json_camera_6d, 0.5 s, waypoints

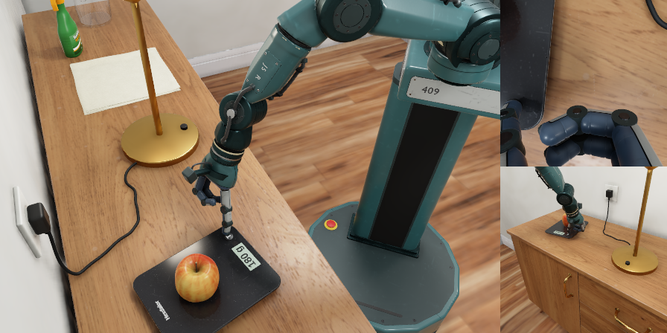R -90 84 841, -35 80 48, -71 -56 42, 31, tips 0 -64 122, 10 -18 82, -10 -18 82. Camera 1492, 0 -72 -70
{"arm": {"position": [-0.090, 0.084, 0.841], "rotation": [-0.613, 0.196, -0.766, -0.709, -0.563, 0.424], "gripper": 0.031, "thumb": [0.000, -0.064, 0.122], "index": [0.010, -0.018, 0.082], "middle": [-0.010, -0.018, 0.082]}}

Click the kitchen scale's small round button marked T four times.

{"arm": {"position": [-0.090, 0.085, 0.842], "rotation": [-0.613, 0.196, -0.766, -0.709, -0.563, 0.423], "gripper": 0.031, "thumb": [0.000, -0.064, 0.122], "index": [0.010, -0.018, 0.082], "middle": [-0.010, -0.018, 0.082]}}
